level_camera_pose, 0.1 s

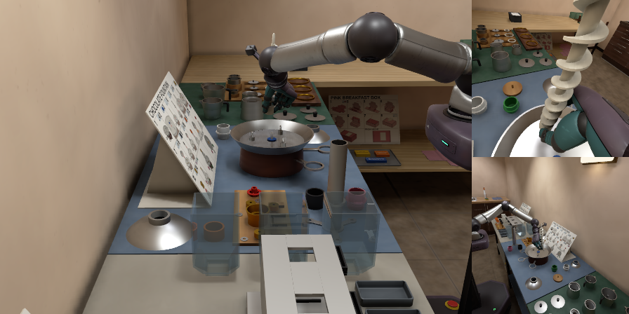R 101 473 1507, -32 90 31, 71 1 71, 19, tips 15 27 124, 23 61 126, 6 62 125, -11 43 55, -22 42 51. Base. Camera 642, 0 39 92, 100 1 0
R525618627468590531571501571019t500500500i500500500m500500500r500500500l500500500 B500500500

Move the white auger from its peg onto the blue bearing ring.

R526620613469590531571500571005t502516495i499491497m500493497l501500501
